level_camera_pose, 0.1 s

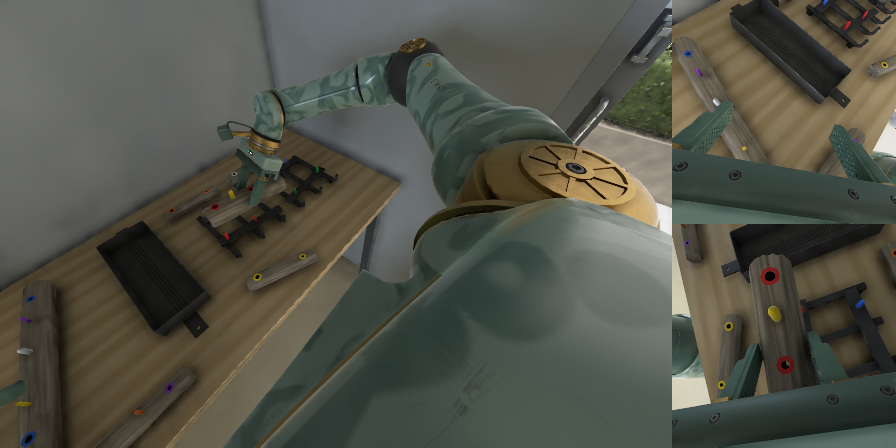R -219 431 429, -42 81 -40, -68 1 73, 51. L -511 412 32, 8 72 69, 99 0 -12, 110. Base. Head -53 52. Camera 603, 0 79 62, 100 0 0
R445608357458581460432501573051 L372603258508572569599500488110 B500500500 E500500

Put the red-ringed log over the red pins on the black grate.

R439617361457581460433501574041
